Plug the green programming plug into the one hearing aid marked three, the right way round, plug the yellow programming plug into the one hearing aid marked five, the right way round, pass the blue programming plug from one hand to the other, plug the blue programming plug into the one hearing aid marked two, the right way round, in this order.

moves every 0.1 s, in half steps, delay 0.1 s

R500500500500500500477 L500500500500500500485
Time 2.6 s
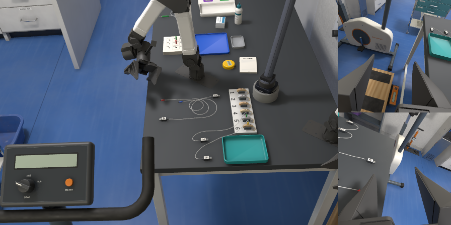C546 R460730516493532406423438485075 L599732399407534485488512599075

R502500498504496502500 L495498505494506497500
R509498495511492505460 L486492514487516494485
R515498494523484511460 L472490531475530489500
R523500491538478517460 L458486547464546485485
R531500490551470524460 L444484566448562481500
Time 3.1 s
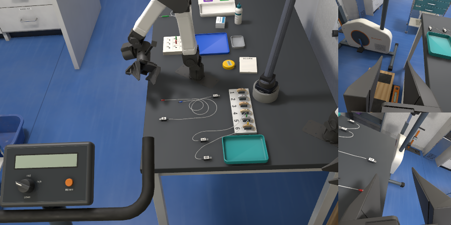C546 R461730516495535406424438481054 L597732401407534488493516599035

R539504491565464532475 L435480583434576480487
R545510493574460533500 L432482596426586481500
R549516496580458534500 L435486603421592484500
R548520502584458535500 L441490606419596486500
R547522508586460535500 L449496605419598490500
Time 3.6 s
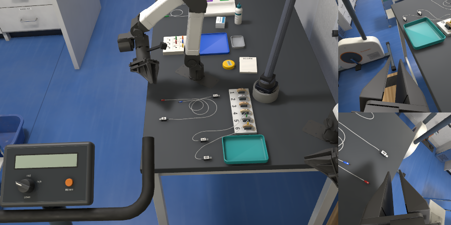C546 R469730512505563422447436445018 L584729415411543515537547580017

R547526514586460537500 L454500597416600492500
R544530518588462539500 L459506588412600495500
R547540526588462539500 L462510580411600499500
R550554536588460537500 L464512576413600501500
R540564535584464539500 L463512572415598504500
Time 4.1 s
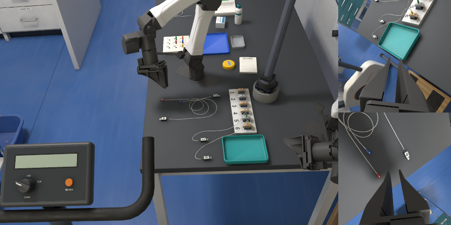C546 R480734510507590458483460410018 L574729434429557541569570520017

R523570529575468542500 L461512568417598506500
R509570523562476540500 L460512566416596510500
R499568524550484534500 L458512563418596512500
R491560521535492526500 L456514563420594514500
R484544514 L454516563420594514500
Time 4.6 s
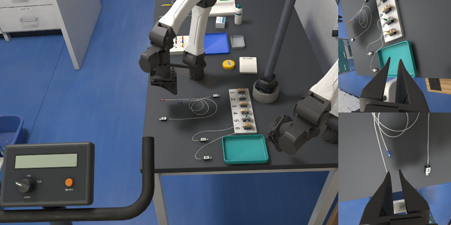C546 R488744512494600493510494401018 L567730451455574550556567451017

R483530508 L452516563421594516500
L452512563421594518500
L452508563421592520500
L450508562421592522500
R498512504 L453510557423586523500
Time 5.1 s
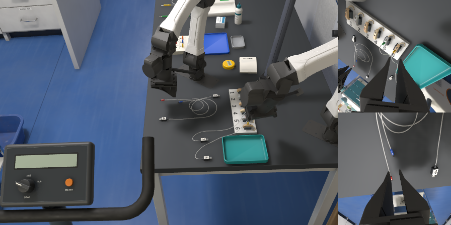C546 R486747513488599498511499401018 L560732468474589538507541409017

L455510551429578523500
L463520536437566520500
L477532519448550514500
L485534504461534509500
L487530494
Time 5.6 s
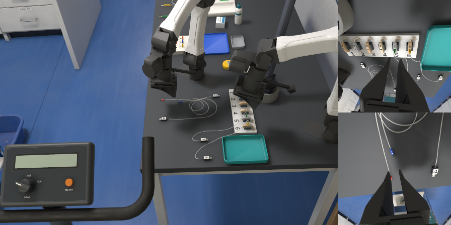C546 R486748513488599498511500401018 L557735480478596516463507407017

L487526488
L491522489490506503500
hold
hold
hold
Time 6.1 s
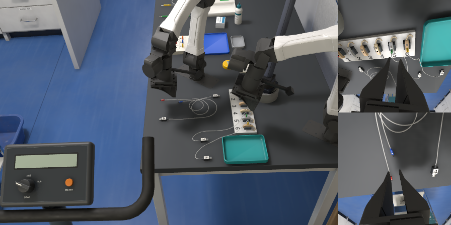C546 R486748513488599498511500401018 L556737479476597510458499409017

L500522504500506498500
L501530512504508499500
L498546516
L496556520506510499500
L487562523
L481562524
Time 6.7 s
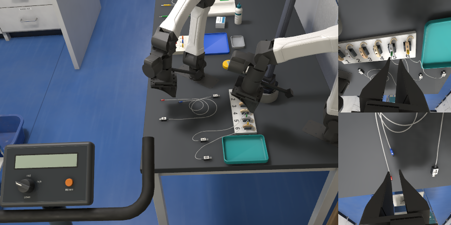C546 R486748513488599498511500401018 L556740479476597511457500410017

L477556525506504501500
L477548525506500501500
L481538522
L488530517
L494522513
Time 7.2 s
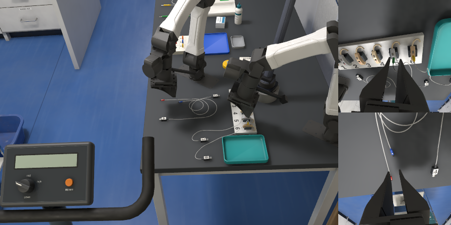C546 R486748513488599498511500401018 L553747482477596513455501410017

hold
hold
L505516509502500496483
hold
hold
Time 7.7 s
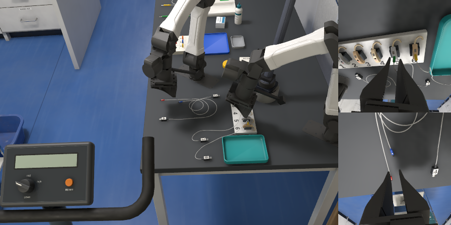C546 R486748513488599498511500401018 L551748482475596514456501410007

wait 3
L497492506502498500500
L491470505503498504500
L489454509505498507500
L488444515
L491446525503496506500
L495456538500496504500
L505474561498496502500
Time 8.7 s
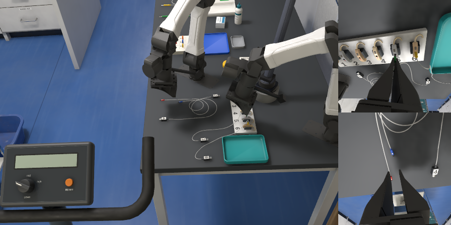C546 R486748513488599498511500401018 L551745483475596514456502410003

L513488578
L505494591500496500500
L493502592501494504500
L495518570500492502500
L501532542498492500500
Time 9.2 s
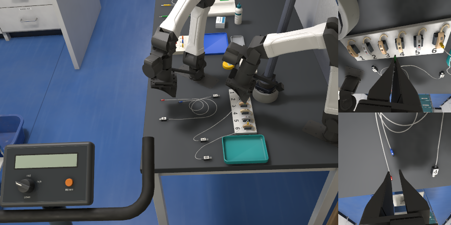C546 R486748513488599498511500401018 L551742496474595515454502411003

L497532522
L495528509
L496524503
hold
hold
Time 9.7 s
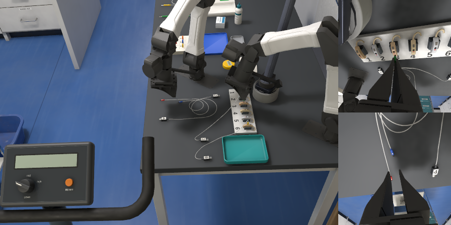C546 R486748513488599498511500401018 L552745502473595515456502410003

hold
L503518504500498496500
L505516507503500494500
L501510512505500495500
L494504515506500497500
L496506516506500497500
L498508514505500495500
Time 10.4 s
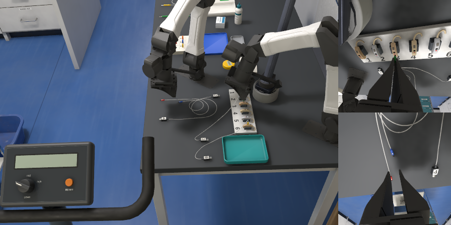C546 R486748513488599498511500401018 L552745502474595516456503410003

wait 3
L495502511504500499500
hold
hold
L497506510502500498500
L497508510
L497512508500500496500
L499518506499500494500
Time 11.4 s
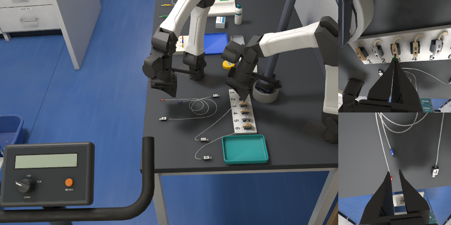C546 R486748513488599498511500401018 L552746502475595516456504410003

L504524502499500492500
L510528499497500490500
L517538494494500485500
L525548491492500481500
L530554486489500478500
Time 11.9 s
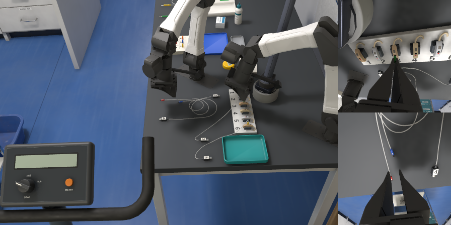C546 R486748513488599498511500401018 L552747502476596516456504410003

L534558482489500476500
L536554482
L536552482489500478500
L536552482
hold
L532548482490498481500
L513526490495498491500
L497502496502500500500
L492494501503500504500
L490492503
L494498501502500502500
L498504500500500500500
L500504498500500498500
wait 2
L500504498500500498513
hold
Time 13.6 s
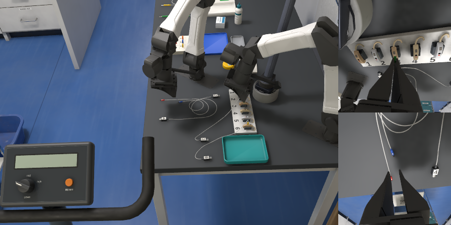C546 R486748513488599498511500401018 L552748502477596515457504410004

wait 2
L504500497
L511492493
L517476492
L523454495502498500500
L530438482502500498500
L538430456500502498500
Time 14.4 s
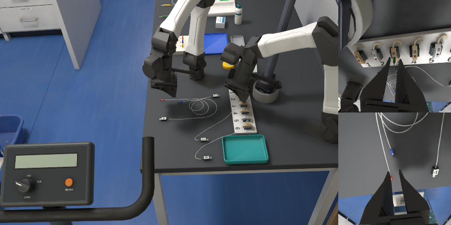C546 R486748513488599498511500401018 L553747501477596515456504410016

L536432424
L527442395500504498500
L512462372500504502500
L503488365498508504500
L501512377498510504500
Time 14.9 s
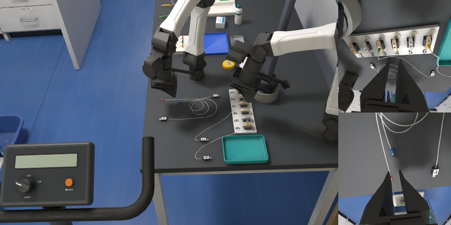C546 R486748513488599498511500401018 L554736487474595515459503409016

L503530398498514502500
L501538426498514502500
L499540458500514500500
L494532481
L492522497
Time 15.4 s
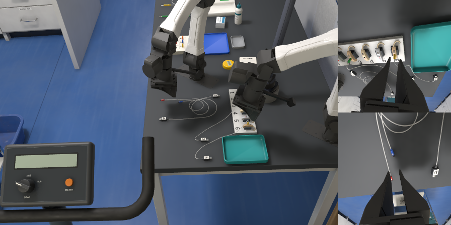C546 R486748513488599498511500401018 L556742470476596513457501410016

hold
hold
hold
L500516502500500498500
L500522504496496498500
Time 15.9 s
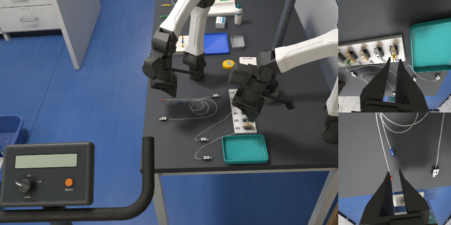C546 R486748513488599498511500401018 L555742470475596514455501411016

L493532507
L489542509
L485546510
L485544510
L487536508
L489528507
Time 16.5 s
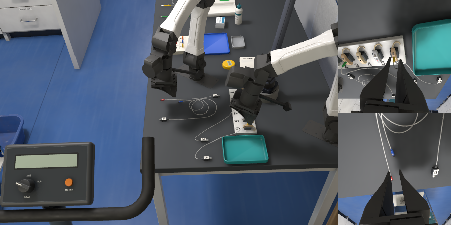C546 R486748513488599498511500401018 L553746471476596513456501410016

hold
hold
hold
L502516502496500500483
hold
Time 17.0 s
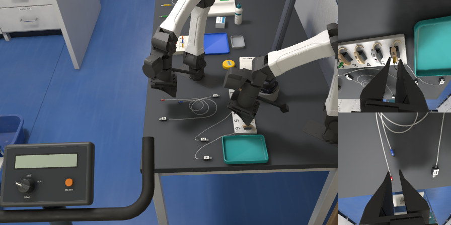C546 R486748513488599498511500401018 L551748472475596513456500410016

hold
hold
L504516500498498498500
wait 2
R504516502504496500500 L498494502500498502500
R508524503502488500500 L494474503499498506500
R516536504504482500500 L489460507501498508500
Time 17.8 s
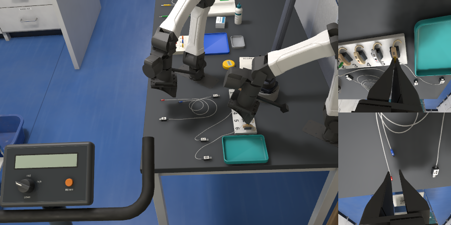C546 R486748513488599498511500401018 L551748472474596512456500410003

R522548505504476500500 L489448511501498510500
R524552505504476500500 L491442523
R518554502502478502500 L493442537501498508500
R510548501502484502500 L489458555503498510500
R504542499 L490486565
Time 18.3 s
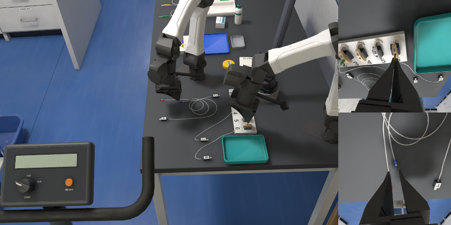C546 R490754514489599499521501402018 L551745473473596512456499410003

R498536498500492504500 L502514551500496500500
R496530498 L508530533498494498500
R496526500 L506534517
R496526500 L505534505
L506530501
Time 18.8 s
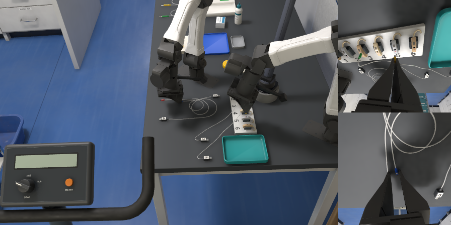C546 R491758514489599499524501403018 L551744482472595514455499411003

L502522500
L500518502498498498500
L500516502
hold
R496522498
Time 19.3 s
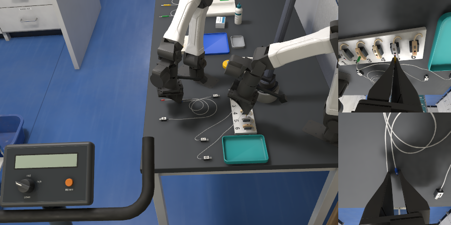C546 R491758514489599499524501403018 L551746482472595513456499410003

R492506487495496505500 L502516500
R487488476491496509500 L502518500499498496500
R485488472493496507500 L504524499497498494500
R485492472495496505500 L508530497495498491500
R487498478498496504500 L513532496495498489500
R489504489502498500500 L519536492496498487500
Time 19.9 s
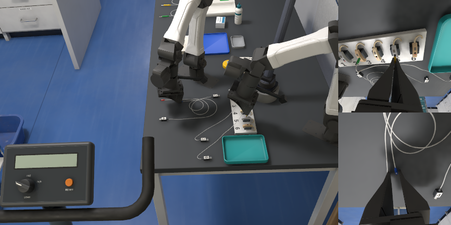C546 R491757513489599498525501403018 L551747482473595513456500410003

R495508495504498499500 L528542487494498483500
R494508497504498499500 L536550484493498479500
L544556483491498475500
R496508498 L548560484489500472500
L550558484
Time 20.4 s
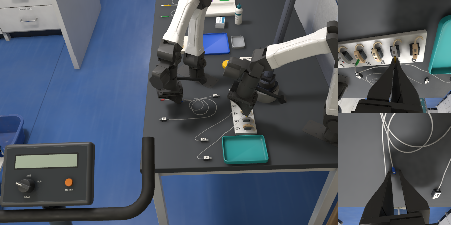C546 R490758513490599500525502403018 L552748482474596512457500410003

R496508498502498500500
hold
hold
L523524491496500487500
L502500500500500500500
L494492503501500504500
L493490505
L498496502502500502500
L502500500500500500500
L502502500500500498500
hold
hold
R496502498500500500500 L504502500
R498496498498500500500
hold
hold
R499496496498500500482 L504502500500500498513
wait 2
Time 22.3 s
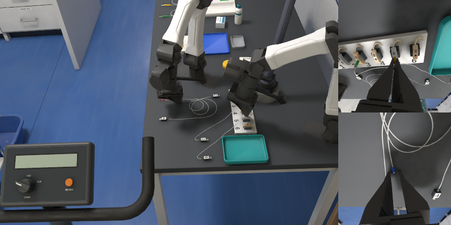C546 R490758513490599500525502403012 L551748482474596512456500410014

hold
L504500500
R498488498 L504488499500500500500
R500480498 L506474497500500502500
R507466495496500498500 L513458490
R516452488495502491500 L518440484500502504505
R533432480492504483500 L518426488497508510500
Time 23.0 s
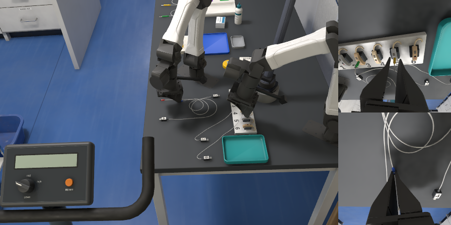C546 R491757513491600501525503403004 L553747482475596512457500410016

R554420472491508473500 L514420498492514515503
R585416468495512455500 L501434510487522525500
R615418466501514440500 L490454519482528530500
R640424461505518424500 L480466528477532536500
R658432457511520413500 L470470531477534541500
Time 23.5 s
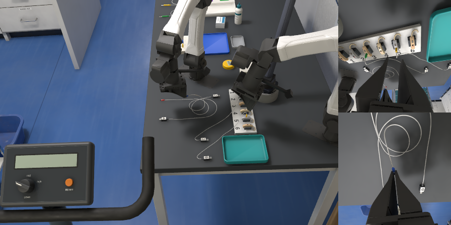C546 R499745507505600496523495403004 L555738483468594511449493414024

R668440446512522407500 L460470529476534545500
R667444438512524407500 L458470529478534548500
R656450445515524411500 L454468529478534550500
R640458457518524418500 L450466530477532552500
R611464467519520432500 L449464534477532552500
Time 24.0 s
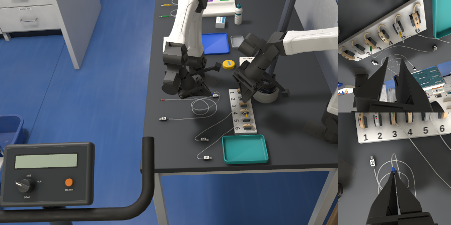C546 R525739501549587502513494401004 L550734490451587509437471428024

R582470474515518445500 L449460536478530550500
R555478483511514461500 L454462531480524544500
R534486488 L461464521485518538500
hold
L482478502
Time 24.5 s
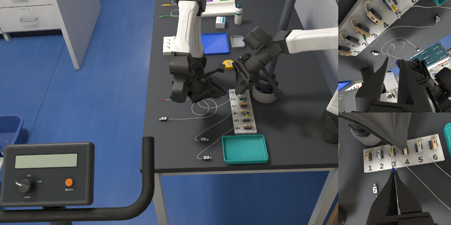C546 R536734497569572503506498400004 L544730496435575509435451442024

L488482499496504514500
hold
hold
L483492504503504504500
L469494506508506501500
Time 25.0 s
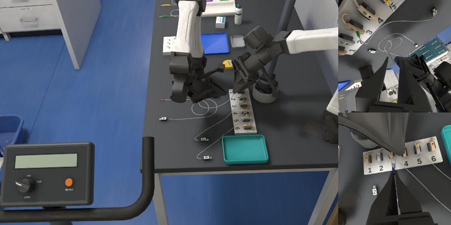C546 R537734497570571502505498400004 L542729496432572509436447444024

L454496510514508500500
L445500519516510500500
L442500527
L449498536514510504500
L459496535
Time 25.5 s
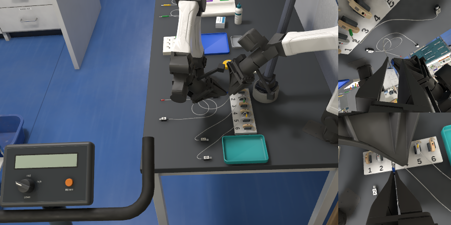C546 R537734497570571502505498400004 L537731495433573513434451443024

L466492528
hold
L474488515505504505500
hold
hold
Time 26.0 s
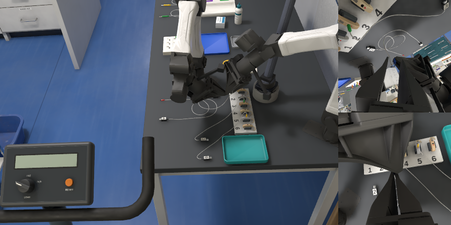C546 R537734497570571502505498400004 L536732498434574516433452444024

L478488513503502504500
L480488512
hold
L478488513
hold
hold
L478488513503502504500
hold
L476488515
L476488517
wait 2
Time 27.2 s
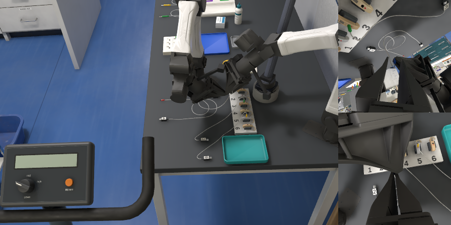C546 R537734497570571502505498400004 L536732498435574516432453444024

L476488515503502504500
hold
L474488515
L472490517
hold
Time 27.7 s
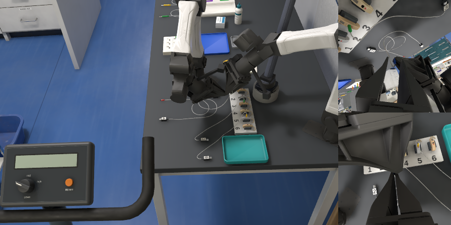C546 R536734497570572502505498400004 L536732498436575515432453444024

hold
L485492508501500504500
L496496501502500502500
L498496500
L498498500500500502488
hold
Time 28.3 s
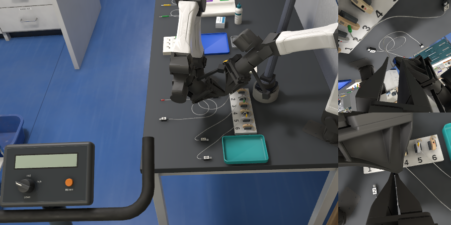C546 R536735497569572502505499400004 L536732498436576515431453444022

hold
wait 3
L498498500502500500487
hold
hold
hold
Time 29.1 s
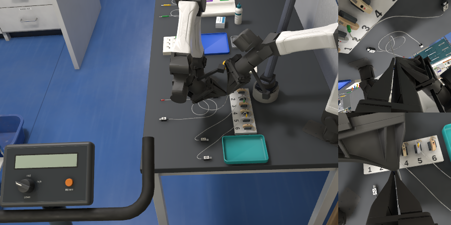C546 R537735497570572502505499400004 L535732498436575514432453444003

hold
hold
R508498499503502492514
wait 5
R500496498502502496500
R486492498502500500500
R470484498500500504506
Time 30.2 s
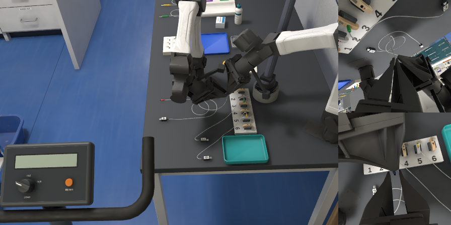C546 R536734497570571502505499400018 L535732498436575515432453444003

R458472501495502505500
R439478505489504509508 L503502506500502496500
R425498517485508510500 L510506517501502490500
R415518532479510509503 L521512525500502480500
R406528541474512511500 L530514532498502468500
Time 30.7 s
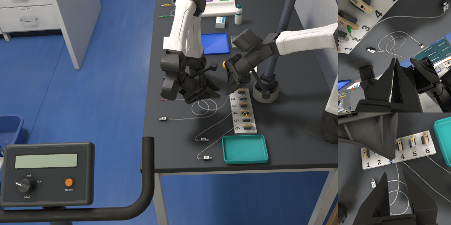C546 R528732496569572496498495400035 L536732498437576515431453445003

R413536548479510509500 L539516539497504457500
R430538542483506508500 L551514541496504449500
R452530530485500506500 L564516536493502443500
R473524521 L575518529491502438500
L581522528490502434500
